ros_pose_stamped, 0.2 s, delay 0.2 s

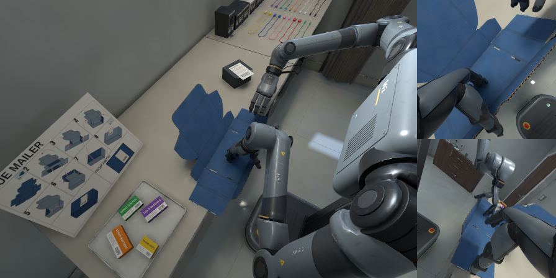R 401 -207 896, 0 23 -97, 1 97 23, 94, tips 17 -10 123, 28 99 126, 6 103 124, -18 103 121. L 358 38 839, -35 7 -93, -92 15 36, 96, tips 17 10 123, 29 -102 125, 6 -106 124, -18 -103 122. Base. Camera 269 418 1565, 31 -45 -84, -85 -52 -4
right_pose: {position: {x: 0.4007, y: -0.2071, z: 0.8957}, orientation: {x: 0.003, y: 0.993, z: 0.115, w: 0.001}}
right_gripper: {position: 0.0942}
right_thumb: {thumb_x: 0.0172, thumb_y: -0.0099, thumb_z: 0.1228}
right_index: {index_x: 0.0283, index_y: 0.0988, index_z: 0.1258}
right_middle: {middle_x: 0.0056, middle_y: 0.1029, middle_z: 0.1243}
right_ring: {ring_x: -0.0176, ring_y: 0.1026, ring_z: 0.1215}
left_pose: {position: {x: 0.3578, y: 0.0379, z: 0.8391}, orientation: {x: 0.637, y: -0.749, z: -0.143, w: 0.115}}
left_gripper: {position: 0.0960}
left_thumb: {thumb_x: 0.0174, thumb_y: 0.0103, thumb_z: 0.1227}
left_index: {index_x: 0.0286, index_y: -0.1016, index_z: 0.1250}
left_middle: {middle_x: 0.0056, middle_y: -0.1062, middle_z: 0.1241}
left_ring: {ring_x: -0.0176, ring_y: -0.1028, ring_z: 0.1215}
base: {forward: 0.0000, left: 0.0000, turn_left: 0.000}

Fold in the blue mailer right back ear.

right_pose: {position: {x: 0.5063, y: -0.2293, z: 0.8723}, orientation: {x: 0.015, y: 0.995, z: 0.091, w: -0.036}}
right_gripper: {position: 0.0651}
right_thumb: {thumb_x: 0.0173, thumb_y: 0.0060, thumb_z: 0.1238}
right_index: {index_x: 0.0268, index_y: 0.0860, index_z: 0.1247}
right_middle: {middle_x: 0.0056, middle_y: 0.0889, middle_z: 0.1246}
right_ring: {ring_x: -0.0162, ring_y: 0.0877, ring_z: 0.1214}
left_pose: {position: {x: 0.3593, y: 0.0372, z: 0.8243}, orientation: {x: 0.629, y: -0.748, z: -0.162, w: 0.135}}
left_thumb: {thumb_x: 0.0173, thumb_y: 0.0097, thumb_z: 0.1229}
left_index: {index_x: 0.0290, index_y: -0.1021, index_z: 0.1248}
left_middle: {middle_x: 0.0056, middle_y: -0.1202, middle_z: 0.1217}
left_ring: {ring_x: -0.0179, ring_y: -0.1025, ring_z: 0.1215}
base: {forward: 0.0001, left: 0.0000, turn_left: 0.000}
